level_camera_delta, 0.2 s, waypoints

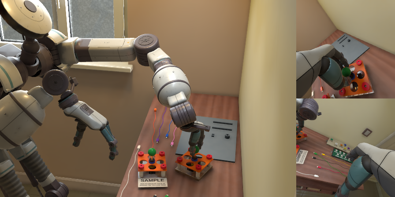R -170 741 1108, 0 100 0, 92 0 -40, 119, tips 21 -14 152, 30 130 154, 6 130 155. L 205 947 1412, 0 100 1, -40 1 -92, 32, tips 22 -33 153, 33 -86 155, 9 -85 154. Base. Camera 1059, 0 45 89, 100 -1 0

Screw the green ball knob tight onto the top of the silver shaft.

R500500500 L499500500501501500504t500504501i500500499m500499500 B500500500
